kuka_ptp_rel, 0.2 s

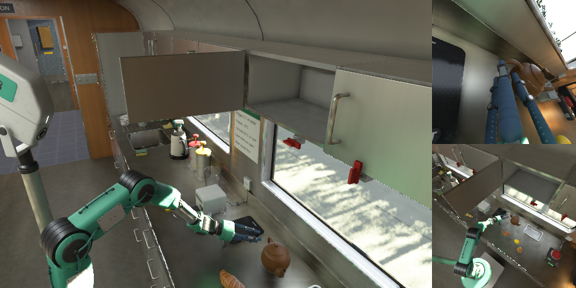R joints -24 5 63 77 -117 52 62, 862 141 964, 88 -38 -29, 23 -20 95, 41. Torso joints 50. Camera 189 -824 2017, 38 83 -41, 91 -42 -1

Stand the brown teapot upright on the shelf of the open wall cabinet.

PTP_REL {A1 0.32, A2 0.46, A3 -0.09, A4 -0.42, A5 -0.29, A6 -0.19, A7 0.06}
